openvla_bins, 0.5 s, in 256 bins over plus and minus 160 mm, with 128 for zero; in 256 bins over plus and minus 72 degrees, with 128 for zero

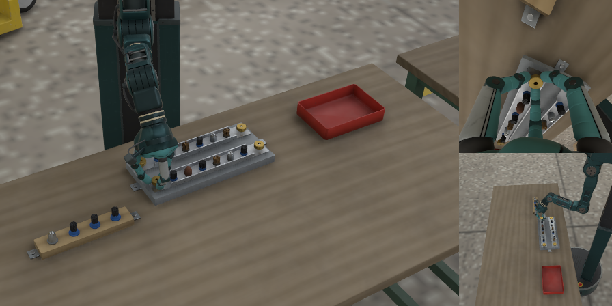R -172 61 1805, -4 78 63, -45 -58 69, 22, tips 0 -19 153, 16 9 153, -17 10 153. Base. Camera 1229, 4 -78 -63

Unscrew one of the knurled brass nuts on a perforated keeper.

128 128 128 131 65 77 6 128 137 124 116 121 120 140 121 121 128 128 128
